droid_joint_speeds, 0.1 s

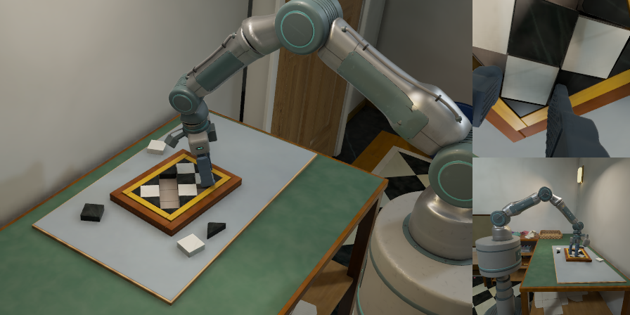R joints -2 57 81 -18 49 154, 656 -36 53, -8 -23 -97, 65 -75 12, 48. Torso joints 231. Base. Camera -73 1024 972, 43 -71 -56, -83 -55 6

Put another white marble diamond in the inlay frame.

[0.00, -0.06, 0.01, 0.02, 0.06, -0.03, 0.47, 0.000, 0.000, 0.000, 0.00]
